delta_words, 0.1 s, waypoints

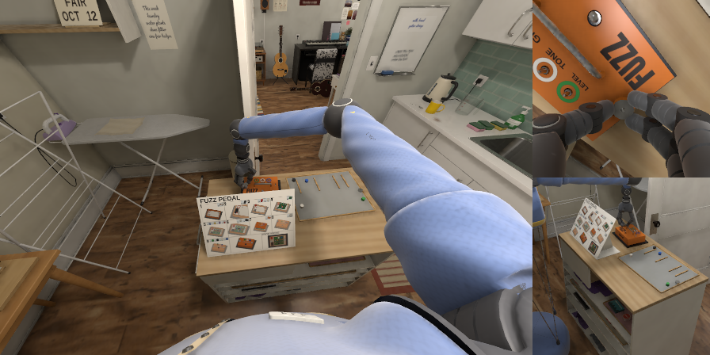R -120 786 692, 0 100 0, -69 0 -72, 13, tips 0 -20 175, 15 17 177, -15 16 177. Base. Camera 867, 0 73 68, 100 0 0

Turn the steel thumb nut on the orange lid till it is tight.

R right 1 near 2 cw 24 close 13t500502499i500498499m500498499 B500500500
